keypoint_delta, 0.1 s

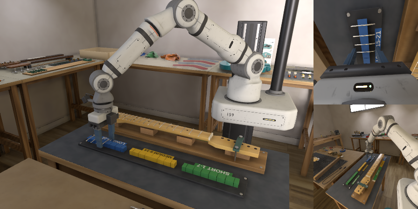R -188 426 764, 0 100 0, 47 0 88, 57. Base. Camera 456, 0 35 94, 100 0 0

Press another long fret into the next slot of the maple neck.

R500479507506501510497500492 B500500500
